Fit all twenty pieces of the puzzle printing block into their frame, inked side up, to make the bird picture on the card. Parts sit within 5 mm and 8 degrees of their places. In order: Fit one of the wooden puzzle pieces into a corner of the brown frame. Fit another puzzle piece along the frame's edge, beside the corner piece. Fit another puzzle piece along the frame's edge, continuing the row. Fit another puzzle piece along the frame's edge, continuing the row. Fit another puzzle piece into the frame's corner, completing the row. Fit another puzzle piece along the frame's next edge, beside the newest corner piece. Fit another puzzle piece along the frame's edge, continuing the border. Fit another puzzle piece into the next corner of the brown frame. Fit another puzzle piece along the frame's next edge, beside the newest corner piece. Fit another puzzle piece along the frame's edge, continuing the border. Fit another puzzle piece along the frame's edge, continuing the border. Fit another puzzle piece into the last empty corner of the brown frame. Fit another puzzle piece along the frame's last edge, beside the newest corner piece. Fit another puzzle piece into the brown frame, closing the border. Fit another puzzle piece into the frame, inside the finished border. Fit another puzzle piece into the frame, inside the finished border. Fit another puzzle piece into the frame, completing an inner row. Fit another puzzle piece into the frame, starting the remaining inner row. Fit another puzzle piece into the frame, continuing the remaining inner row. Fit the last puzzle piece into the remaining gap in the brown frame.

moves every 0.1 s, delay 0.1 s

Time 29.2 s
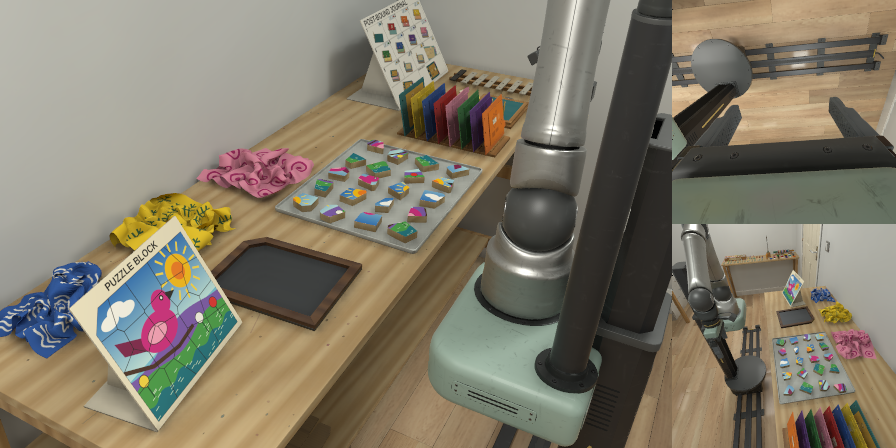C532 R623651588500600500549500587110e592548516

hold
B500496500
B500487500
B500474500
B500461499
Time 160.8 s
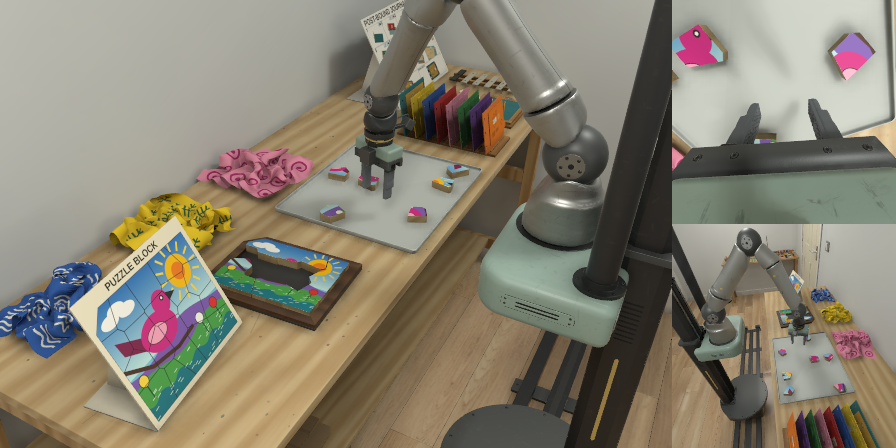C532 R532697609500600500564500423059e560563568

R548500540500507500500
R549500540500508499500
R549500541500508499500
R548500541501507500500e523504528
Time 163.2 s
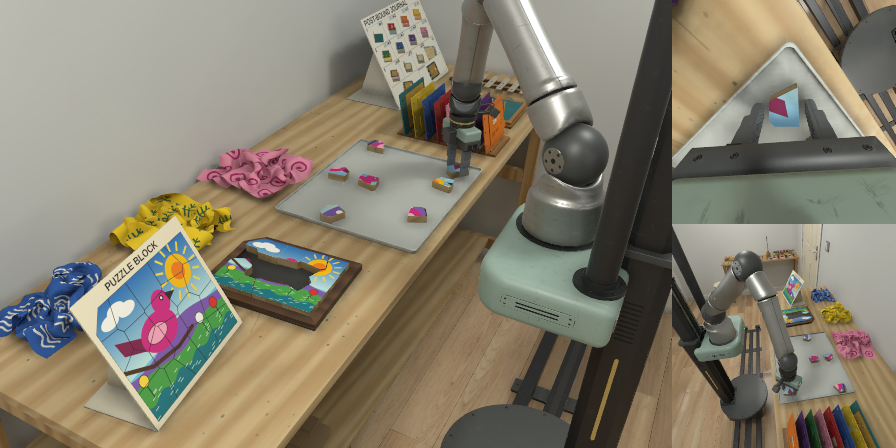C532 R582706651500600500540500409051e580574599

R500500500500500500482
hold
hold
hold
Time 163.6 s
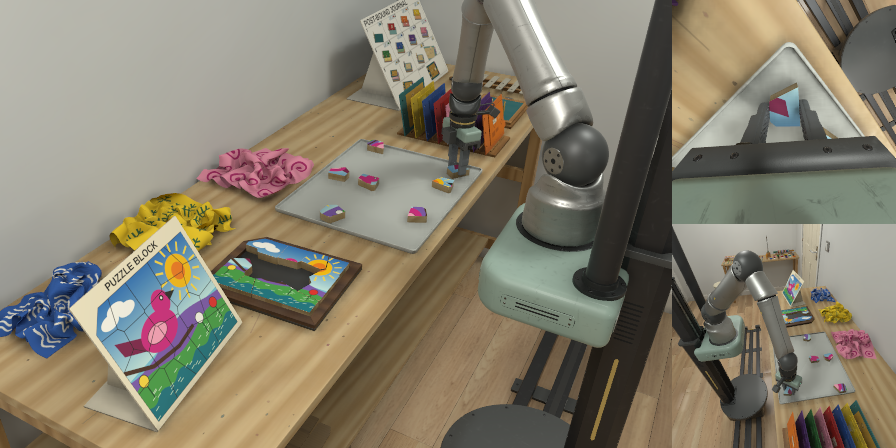C532 R582706651500600500540500409036e580573599

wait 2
R500496500
R499491500
R498484499500498500500
R495479496500495500500
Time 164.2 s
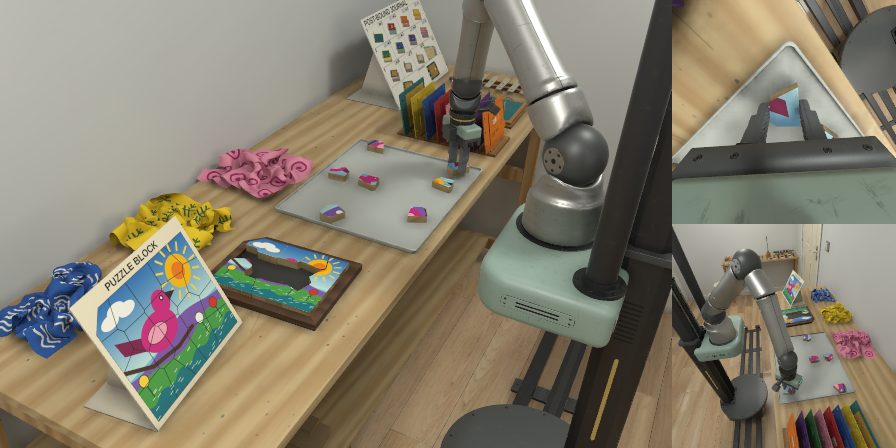C532 R581702651500600500542500409036e580571597

R485481488500487500500
R474488479500478500500
R464495472500470500500
R459499468500465500500
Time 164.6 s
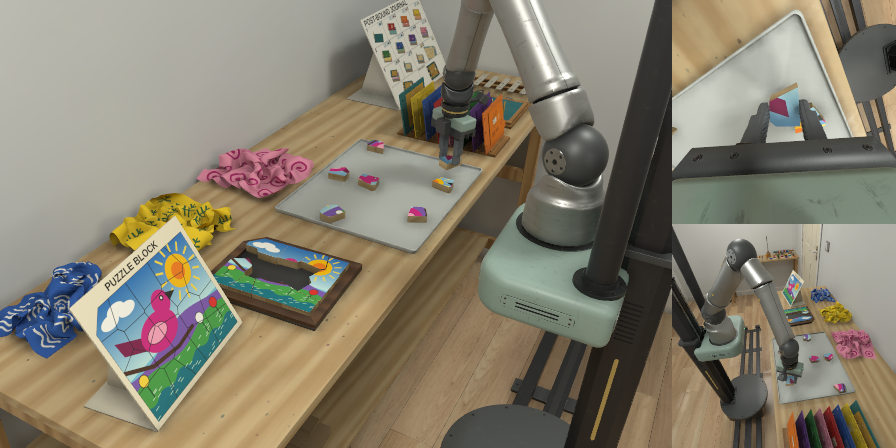C532 R571697643500600500568500426036e579565589

R456500466500462500500
R456500465499462500500
R455500466499462500500
R456500466500463500500
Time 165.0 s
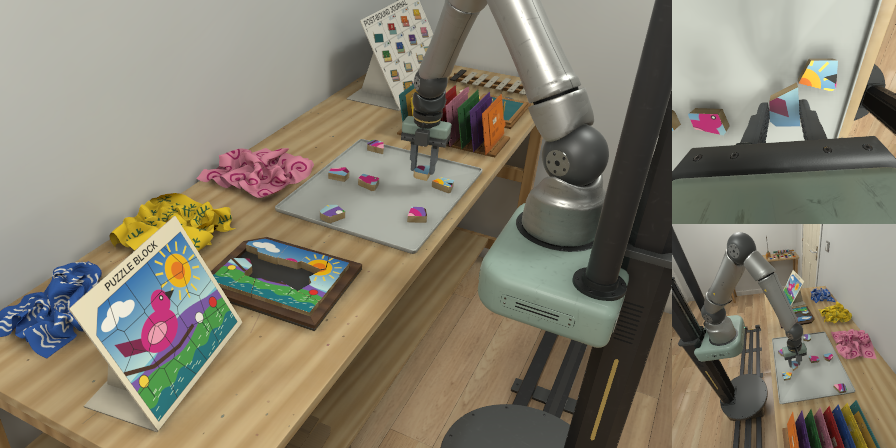C532 R551697627500600500597500477036e574563582

R456500466500463500500
R456500466500462501500
R456500466500462501500
R456500466500463500500
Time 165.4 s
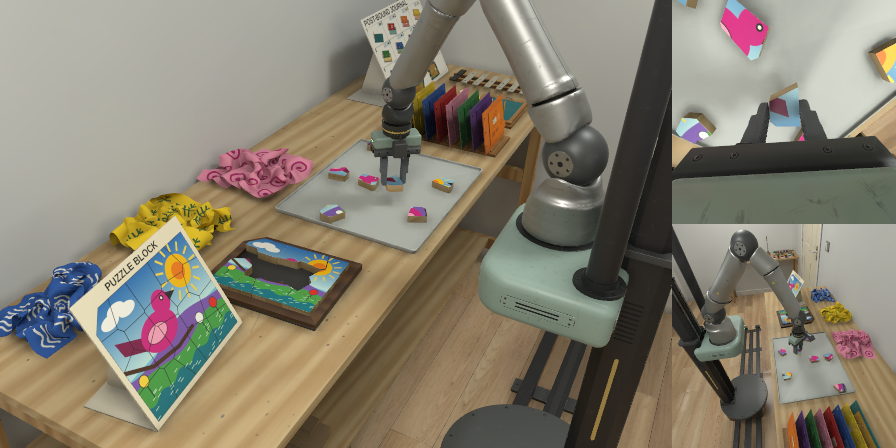C532 R532697612500600500594500534036e568563576

R456500465500463500500
R456500465499462500500
R456500466499462500500
R455500466500462501500
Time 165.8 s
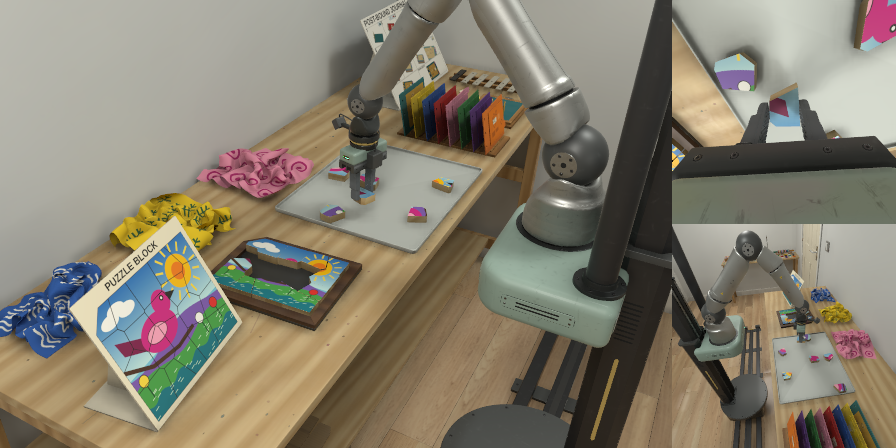C532 R512697596500600499559500581036e561565573

R456500466500463501500
R456500466500463500500
R456500466500462500500e481515499
R456500466500462501500e481517500
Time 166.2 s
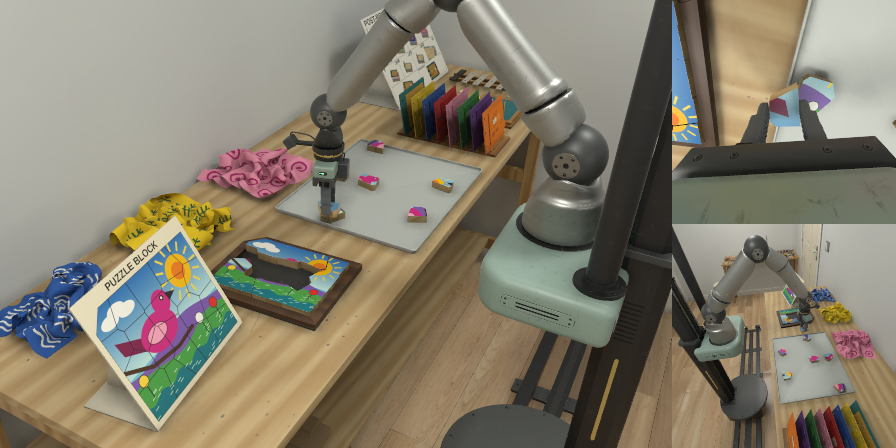C532 R493697580501600500504500600036e553571571

R456500466500463501500e480519498
R456500465500463500500
R456500465500462500500
R456500466500462501500
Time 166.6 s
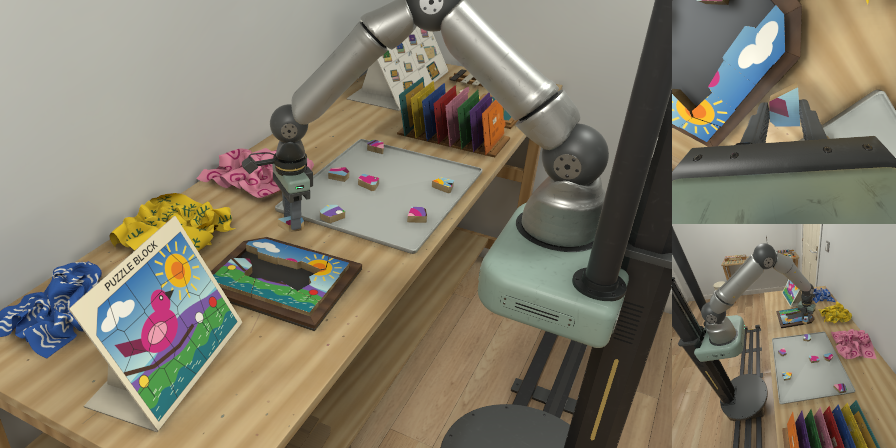C532 R473696565501600500448501586036e543580569

R457501467500464501500
R461503469500466501500
R471506477500475500500
R482508486500485500500
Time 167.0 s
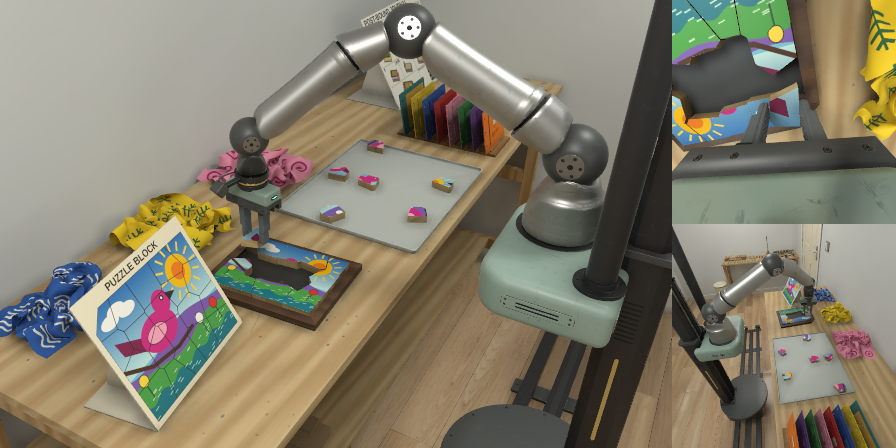C532 R457698552501600500414501551036e533592566

R491506494500492501500
R497503499
hold
hold
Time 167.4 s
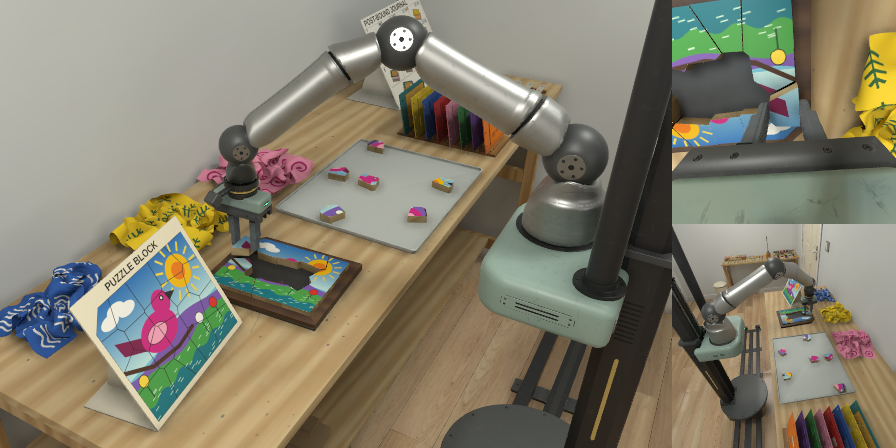C532 R455700550500600500411500545036e531595565

hold
R500501500
R500503500
R500504500
R500505500
R500505500
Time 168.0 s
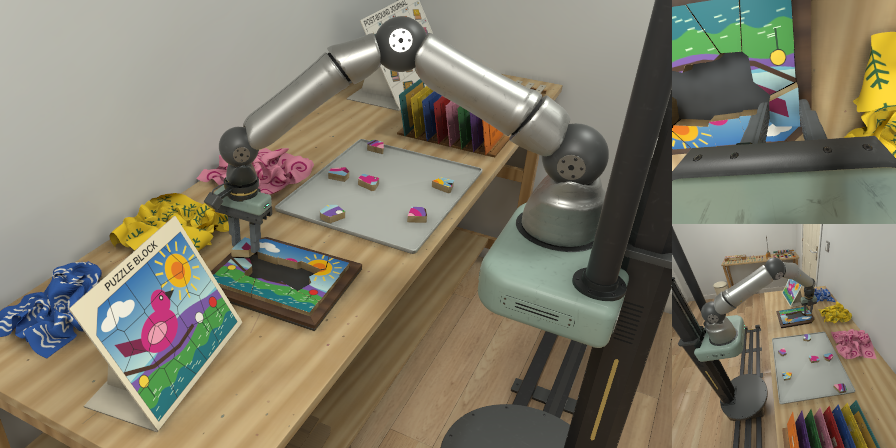C532 R455701550500600500411500545036e531596565

R500505500
R500505500
R499506500
R499506500
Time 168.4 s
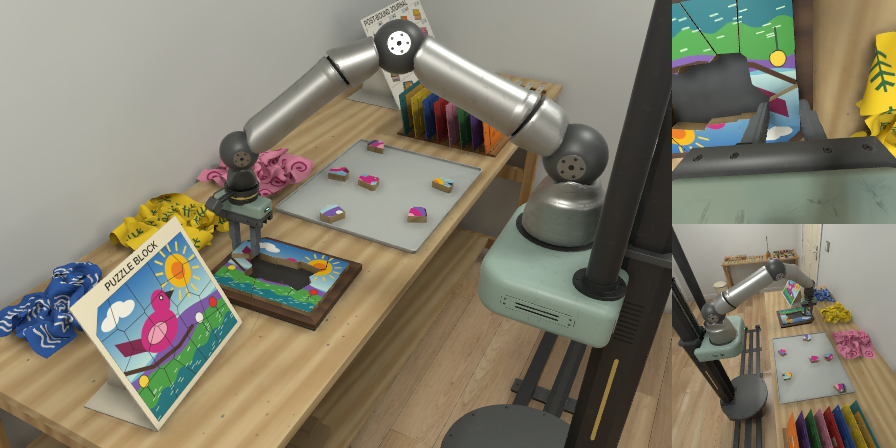C532 R454703550500600500411500545036e530597565

R500506500
R500505501
R500503501
R500501500
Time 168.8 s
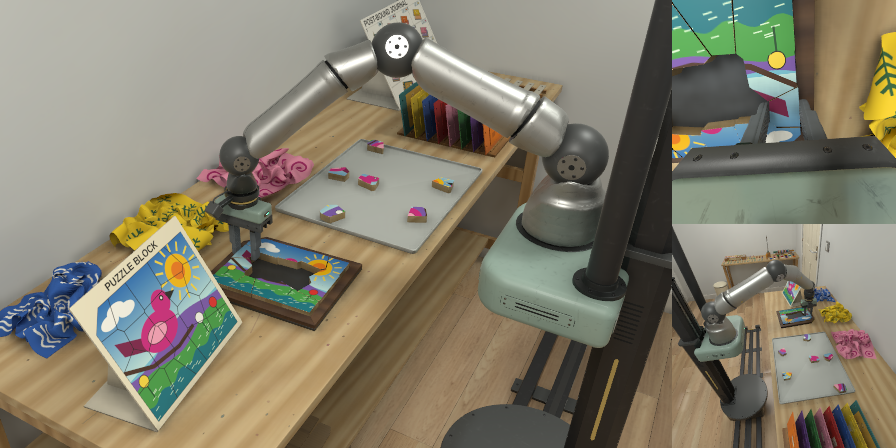C532 R454706550500600500411500545036e529598565

hold
hold
R500501500500500500528
hold
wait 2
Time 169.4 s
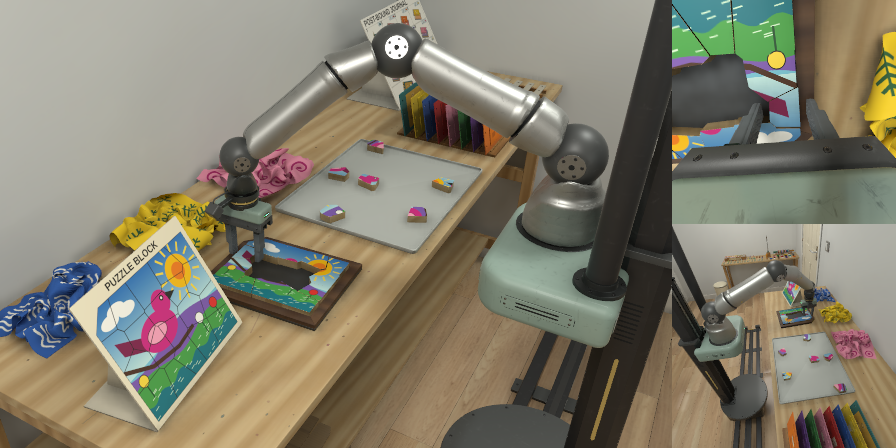C532 R454706550500600500411500545064e529599565

hold
hold
R500496500
R500491500
R501484502
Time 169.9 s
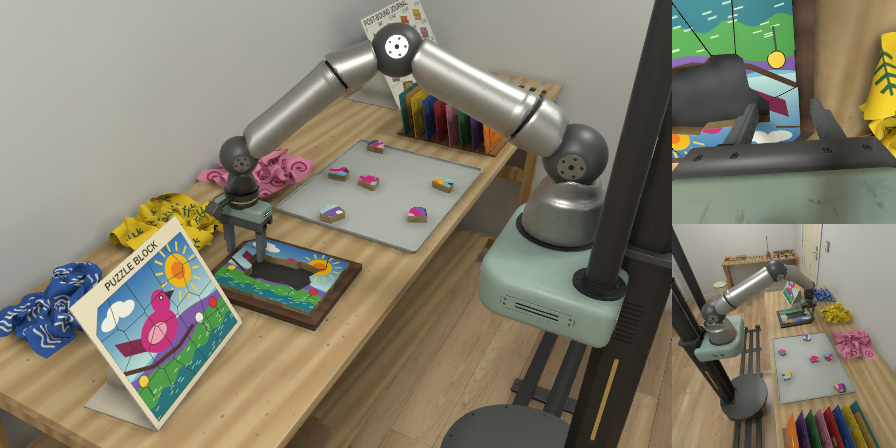C532 R454704550500600500411500545064e530597565

R503480506
R510483518
R517489531
R523495544
